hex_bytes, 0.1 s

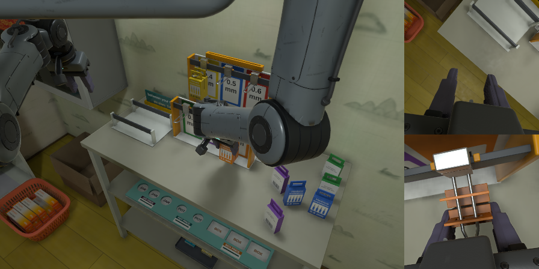R 77 633 674, 22 92 34, 84 0 -54, 51. L -366 432 729, 1 94 34, 100 0 -2, 40. Base. Camera 753, -1 65 76, 100 1 0

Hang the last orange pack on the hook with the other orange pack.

80080080080080080047380080080080080080092B800800800
